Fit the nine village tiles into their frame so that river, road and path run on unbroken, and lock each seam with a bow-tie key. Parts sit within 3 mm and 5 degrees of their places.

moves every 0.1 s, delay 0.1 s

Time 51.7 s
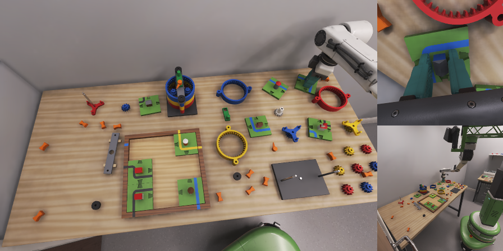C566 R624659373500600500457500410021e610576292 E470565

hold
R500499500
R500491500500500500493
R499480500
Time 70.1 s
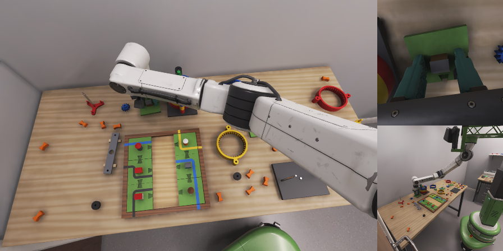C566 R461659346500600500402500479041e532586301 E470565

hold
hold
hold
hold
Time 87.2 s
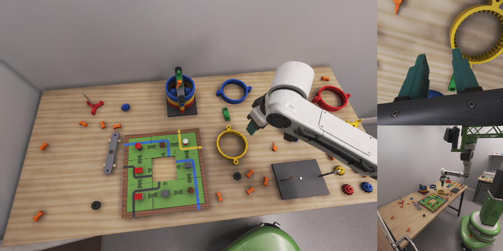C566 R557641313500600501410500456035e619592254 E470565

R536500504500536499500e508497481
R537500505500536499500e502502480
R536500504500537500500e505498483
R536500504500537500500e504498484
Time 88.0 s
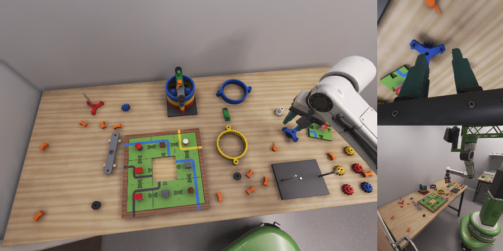C566 R588641316500600500420500560035e622591238 E470565

R536500505500537500500e502498494
R536499504500537499500e502498496
R536499504500536499500e498502497
R534501504500535500500e503497498
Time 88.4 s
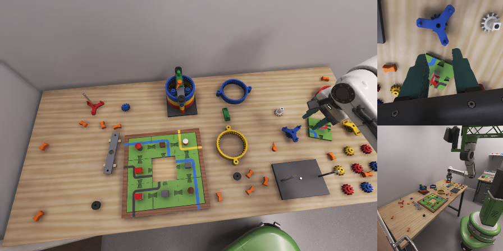C566 R604641318500600500464500593035e623591235 E470565

R533504504500534500500e503497499
R527507504500527500500e498502500
R517511502500517500500
R509510501500509499500
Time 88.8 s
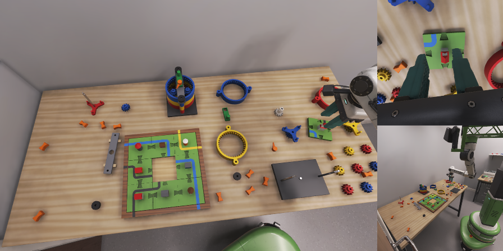C566 R618642320499600500512500599035e623591235 E470565

hold
R500501500
hold
hold
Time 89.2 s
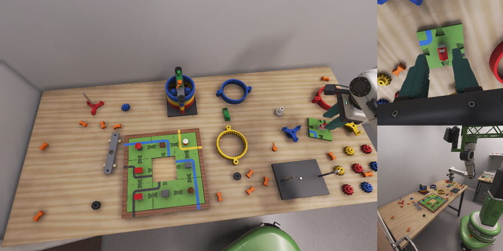C566 R620645320500600500520500598035e621592235 E470565

R505508500
R510517500501500500500
R508526500
R502530500
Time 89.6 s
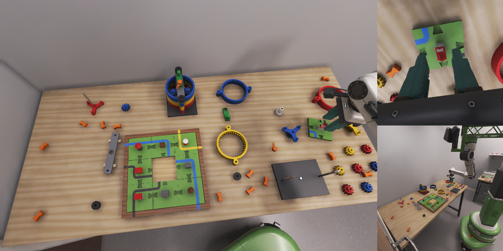C566 R623650321500600500520500598035e621593235 E470565

R500524500
R500514500500500500474
R500506500
hold
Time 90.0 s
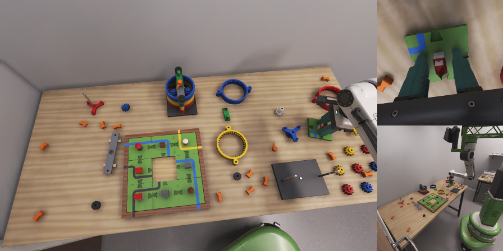C566 R623659321500600500520500598035e618595235 E470565

hold
hold
hold
hold
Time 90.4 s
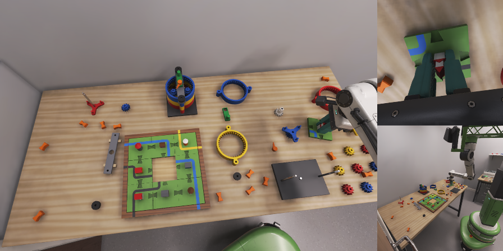C566 R623659321500600500520500598014e618595235 E470565

hold
R500498500
R500490500500500500494
R500479500e507493499
R496470500500497500500e510491499
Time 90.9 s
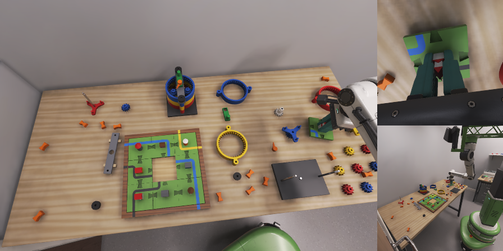C566 R623656321500600500520500598014e618595235 E470565

R490466500500493500500e510491500
R477470500500485500500e508492501
R465478499500478500500e507493504
R458488498499473500500e506494506
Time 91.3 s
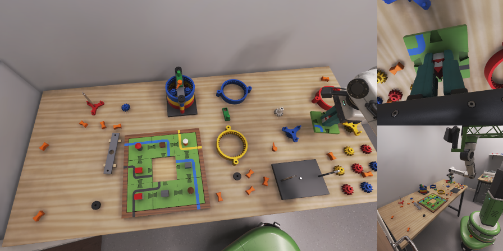C566 R616643321500600501503499600014e622591235 E470565

R455495498499471500500e505495508
R454498498500470501500
R454499497500470501500
R455500495500470500500
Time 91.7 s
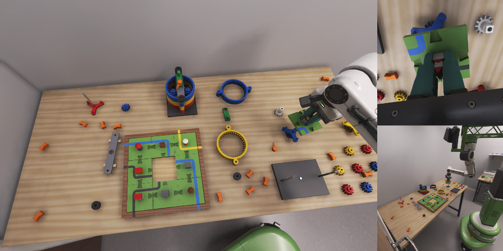C566 R596641319500600500461500592014e624589238 E470565

R455500495500470500500e503495517
R455499494500470500500e503494521
R455499493500470500500e501495523
R455500493500470501500e499496525
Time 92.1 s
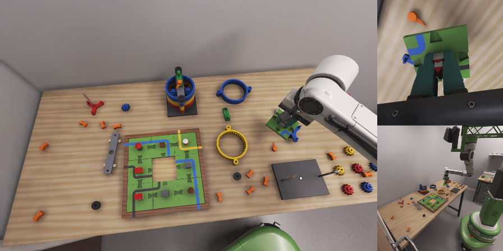C566 R577641317501600500424500565014e625587245 E470565

R455500492500470501500
R456500491500470500500
R456499490500470500500
R456499490500470500500e489497533
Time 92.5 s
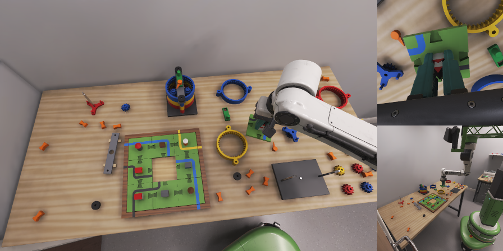C566 R557641313500600500403500525014e624586257 E470565

R456500489500470500500e487496535
R457500488500470500500e484497535
R457500487500469500500e480499534
R457499486499469500500e476500534
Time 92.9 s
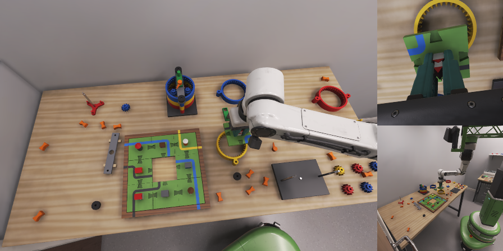C566 R538641308501600501402501479014e618585272 E470565

R457499485499470501500e473500533
R457500484500470501500e471500532
R457500484500470500500e467500532
R458500483500470500500e464499530
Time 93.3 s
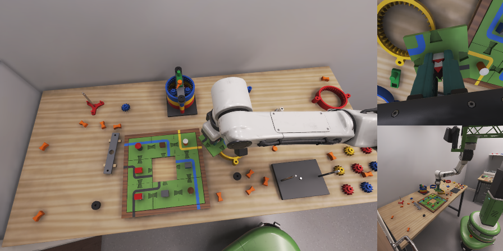C566 R520641301500600500422500438014e606585286 E470565

R458499483500470501500e463498528
R459499482500470501500e460498525
R459500481500471500500e457497523
R459501480500471500500e455496521
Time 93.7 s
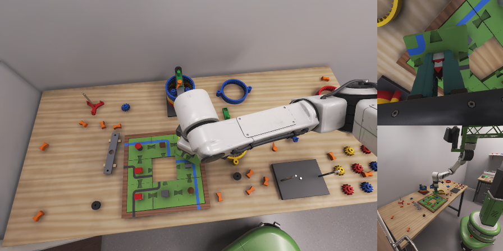C566 R502641294500600500457500410014e589584299 E470565

R460502480500471500500e455496518
R462506480500472501500e458502510
R466510482500475501500e464511498
R477514487500483500500e477512493
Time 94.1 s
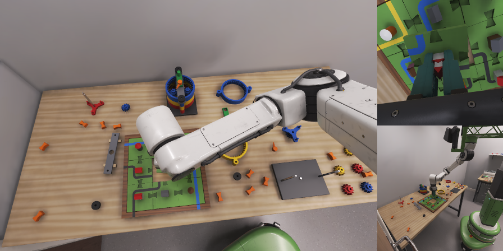C566 R485643285500600500499500400014e570583306 E470565

R488514493500491500500
R496509498
R499503500500499501500
R500500500
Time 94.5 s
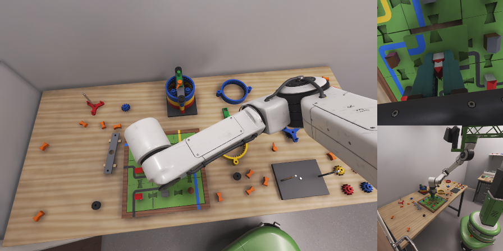C566 R480648282500600500511500401014e562587304 E470565

hold
R500501500
R501507500
R501514499
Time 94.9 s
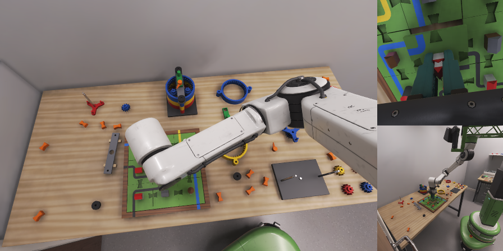C566 R480649282500600500512500401014e563587304 E470565

R500515499
R500513500
R500510500
R500509500
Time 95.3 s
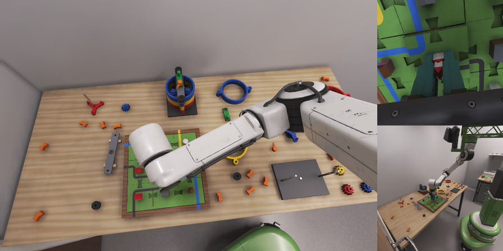C566 R480655282500600500511500401014e563589302 E470565

hold
hold
hold
R500500500500500500514
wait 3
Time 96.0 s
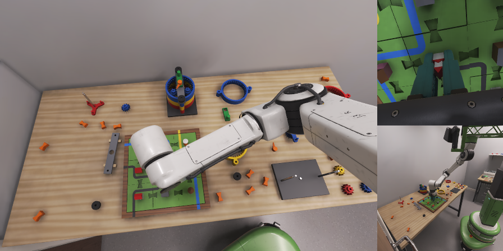C566 R480657282500600500512500401014e563590301 E470565

hold
hold
hold
hold
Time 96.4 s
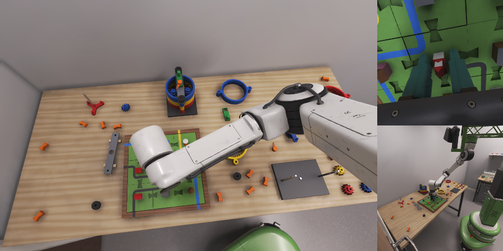C566 R480657282500600500512500401028e563590301 E470565

R500494500
R500485500
R503476501500501500506
R507470502500502500500e506491508
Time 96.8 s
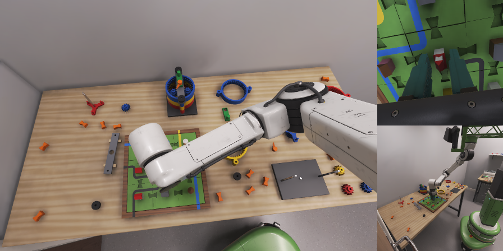C566 R480653282500600500511500401028e563589302 E470565

R517471505500505501500e518490507
R531478510500509501500
R543486514500513502500
R549493518500515503500
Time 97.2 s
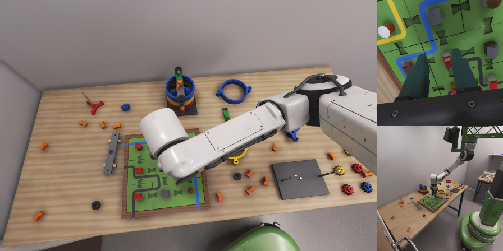C566 R490642286498600500501501400034e572585304 E470565

R551497519500515503500e561502470
R551499519500516502500e558501465
R550500520500516502500e553501460
R550500522501516502500e549503453
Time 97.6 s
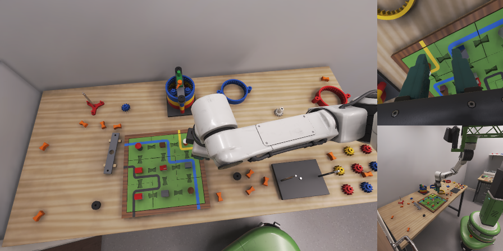C566 R512641294494600502478500403034e598585293 E470565

R550500522501516502500e541507446
R550500522501516502500e536502449
R551500523501516502500e528503450
R551500525502516502500e523500455
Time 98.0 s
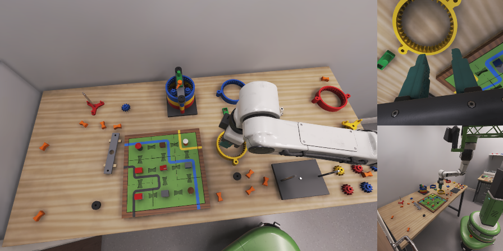C566 R533641304490599505455500411034e616586272 E470565

R549499526502516502500e515502458
R549499526502516502500e509504462
R549500526502516502500e507501469
R549500527502516502500e508496479
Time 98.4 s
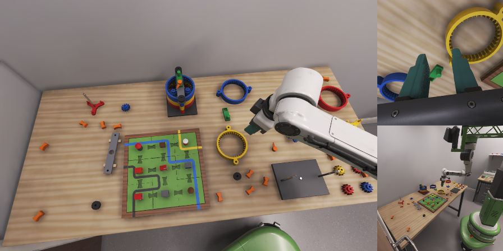C566 R555640315488599510435500424034e624587253 E470565

R549499528502516502500
R548500528502516502500
R547499529503516501500
R547499530503516501500
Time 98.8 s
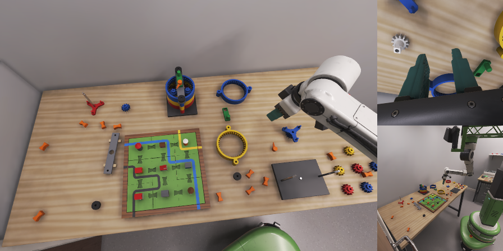C566 R576641327488598516419499442034e627586245 E470565

R547500531503516501500
R547500531503516501500e503496506
R546499531503516501500
R547499532503516500500
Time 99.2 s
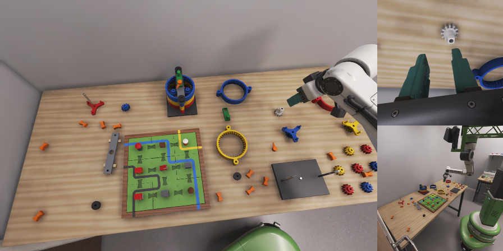C566 R596640341491597522407500463034e628584246 E470565

R546499533503516500500
R546499534503516500500
R546499534503516500500
R545499534504516500500
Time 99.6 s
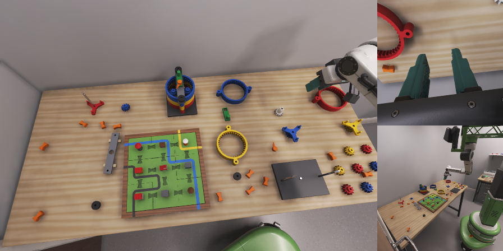C566 R616640355496596527401500486034e628582253 E470565

R544500535504516500500
R544502535503516499500
R541506534503515499500
R536512531503513499500
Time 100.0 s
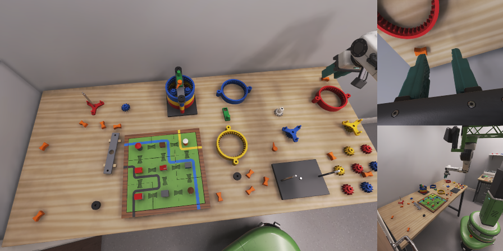C566 R636641370503595531401500510034e627578265 E470565

R527517523502510499500
R515518513502506499500
R506514505
R501507501
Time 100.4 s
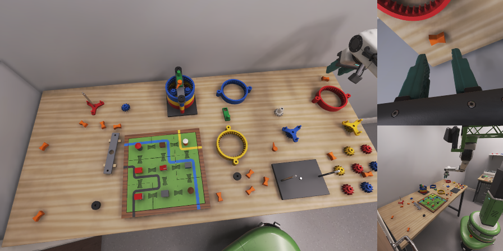C566 R645648379507594533403499523034e623576277 E470565

hold
R499500500
hold
R500503500500499500500
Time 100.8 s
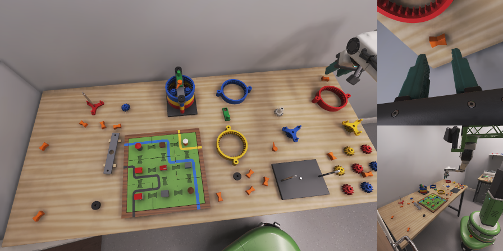C566 R645649379508594534403500523034e622576277 E470565

R500509501500496500500
R500517501500496500500
R501522501500498500500
R501521500
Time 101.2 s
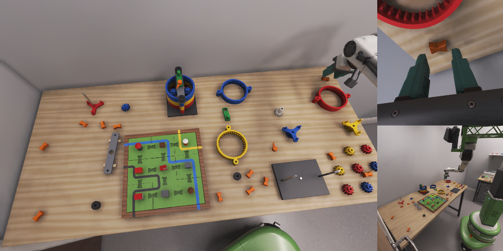C566 R645654379506594534402500519034e621577279 E470565

R500514500
R499507499500500500483
hold
R500500500
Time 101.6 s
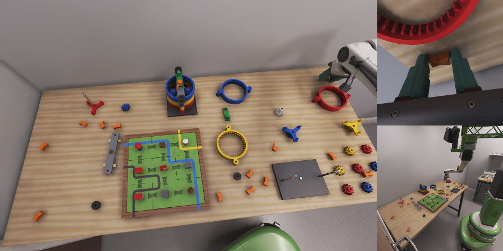C566 R646660379506594534402500518034e618578281 E470565

hold
hold
hold
R500495499
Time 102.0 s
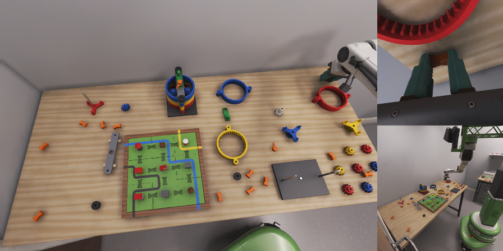C566 R646660379506594534402500518025e618578281 E470565

R500486499500500500490
R499474498
R497463497e513495486
R490460493e508504482
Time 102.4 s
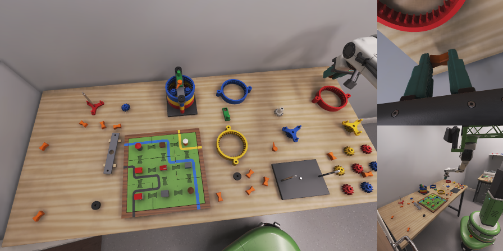C566 R645652379506594534402500518025e621577278 E470565

R480465487e505511477
R468476480e503516472
R458486473e499520469
R451494469e493524468
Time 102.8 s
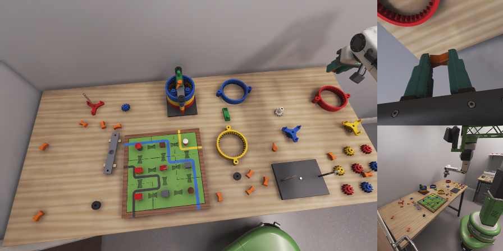C566 R635638372506594534402500518025e624580268 E470565

R449498468e489524470
R448501468e490520473
R447502467
R448502467499499500500
